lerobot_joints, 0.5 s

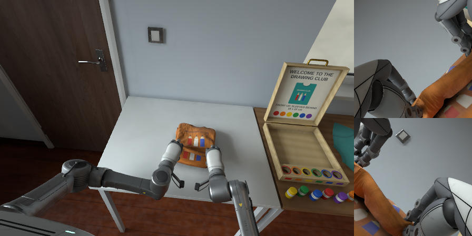R joints 6 36 -1 116 -164 34 -167, 651 -287 87, 74 -2 -68, 67 19 72, 0, tips 16 38 135, 25 54 136, 3 55 137, -11 52 131. L joints 56 13 -83 92 -30 -81 88, 654 -134 89, 74 -2 -67, -65 23 -72, 2, tips 17 -41 134, 18 -60 136, 6 -58 136, -11 -52 132. Torso joints 633. Base. Camera 68 -181 863, 71 7 -70, 14 -99 4
{"right_j1.pos": 5.5, "right_j2.pos": 35.8, "right_j3.pos": -1.0, "right_j4.pos": 116.4, "right_j5.pos": -164.0, "right_j6.pos": 34.1, "right_j7.pos": -167.1, "right_grip.pos": 0, "right_thumb_x.pos": 16.4, "right_thumb_y.pos": 37.8, "right_thumb_z.pos": 134.5, "right_index_x.pos": 24.9, "right_index_y.pos": 53.9, "right_index_z.pos": 135.6, "right_middle_x.pos": 3.3, "right_middle_y.pos": 54.9, "right_middle_z.pos": 136.7, "right_ring_x.pos": -11.3, "right_ring_y.pos": 51.6, "right_ring_z.pos": 131.0, "left_j1.pos": 55.7, "left_j2.pos": 13.4, "left_j3.pos": -82.8, "left_j4.pos": 91.8, "left_j5.pos": -30.1, "left_j6.pos": -81.1, "left_j7.pos": 88.5, "left_grip.pos": 2, "left_thumb_x.pos": 16.9, "left_thumb_y.pos": -41.0, "left_thumb_z.pos": 134.4, "left_index_x.pos": 17.6, "left_index_y.pos": -60.1, "left_index_z.pos": 136.2, "left_middle_x.pos": 5.5, "left_middle_y.pos": -58.2, "left_middle_z.pos": 136.1, "left_ring_x.pos": -11.2, "left_ring_y.pos": -51.9, "left_ring_z.pos": 132.0, "t1.pos": 633.2, "forward.pos": 0.0, "left.pos": 0.0, "turn_left.pos": 0.0}

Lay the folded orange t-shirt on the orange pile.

{"right_j1.pos": 3.7, "right_j2.pos": 35.6, "right_j3.pos": -1.5, "right_j4.pos": 116.6, "right_j5.pos": -164.2, "right_j6.pos": 33.7, "right_j7.pos": -166.8, "right_grip.pos": 0, "right_thumb_x.pos": 20.2, "right_thumb_y.pos": 70.6, "right_thumb_z.pos": 120.3, "right_index_x.pos": 20.3, "right_index_y.pos": 34.8, "right_index_z.pos": 126.5, "right_middle_x.pos": 5.1, "right_middle_y.pos": 42.9, "right_middle_z.pos": 130.2, "right_ring_x.pos": -11.3, "right_ring_y.pos": 51.9, "right_ring_z.pos": 130.9, "left_j1.pos": 53.9, "left_j2.pos": 12.9, "left_j3.pos": -83.3, "left_j4.pos": 91.6, "left_j5.pos": -30.6, "left_j6.pos": -81.4, "left_j7.pos": 88.8, "left_grip.pos": 0, "left_thumb_x.pos": 20.9, "left_thumb_y.pos": -73.0, "left_thumb_z.pos": 119.4, "left_index_x.pos": 21.2, "left_index_y.pos": -38.5, "left_index_z.pos": 126.8, "left_middle_x.pos": 5.5, "left_middle_y.pos": -46.9, "left_middle_z.pos": 129.9, "left_ring_x.pos": -11.2, "left_ring_y.pos": -51.8, "left_ring_z.pos": 131.6, "t1.pos": 633.1, "forward.pos": -0.2, "left.pos": 0.0, "turn_left.pos": 0.0}
